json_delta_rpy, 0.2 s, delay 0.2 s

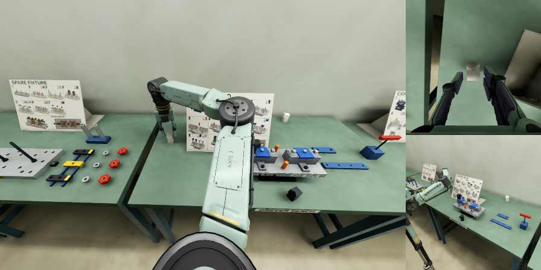R 789 197 75, 0 0 -100, 23 -97 0, 44. Base. Head 1 41. Camera 240 2 538, 76 2 -65, 2 -100 0

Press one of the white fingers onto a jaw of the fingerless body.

{"arm": {"position": {"x": -0.1, "y": 0.0, "z": -11.0}}}
